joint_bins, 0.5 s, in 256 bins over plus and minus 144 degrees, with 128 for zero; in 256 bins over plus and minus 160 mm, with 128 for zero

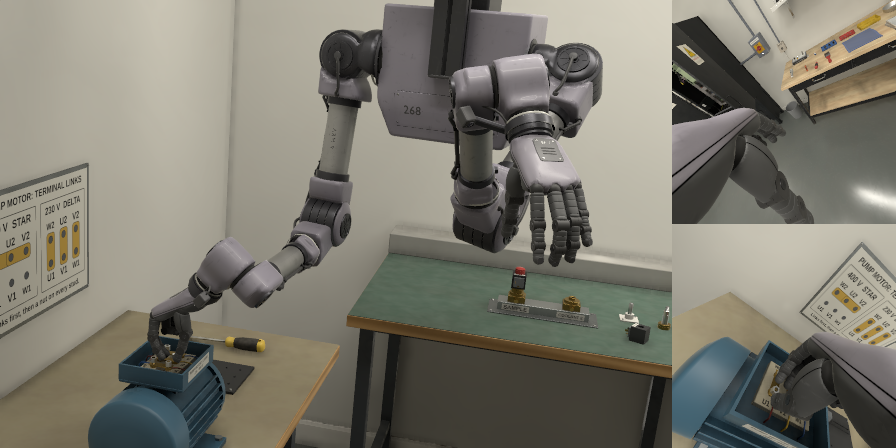R joints 1 2 84 -35 -83 88, 409 -388 224, -1 0 -100, 10 -100 0, 14, tips 15 33 125, 22 61 125, 5 61 125, -11 40 66, -27 38 59. L joints 42 -13 102 -36 -110 20, 565 263 599, 0 0 -100, -80 -61 0, 96, tips 15 12 123, 26 -105 124, 5 -106 125, -16 -106 122, -40 -102 103. Torso joints 719. Base. Camera 1638 436 883, -89 -37 -26, -40 91 7

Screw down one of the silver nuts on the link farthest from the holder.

117 137 140 151 151 85 36 128 128 128 128 128 128 128 128 128 128 128 128 128 128 128 128 128 128 128 128 128 255 128 128 128 128 128 128 128 128 128 128 128 128 128 128 128 128 128 128 128
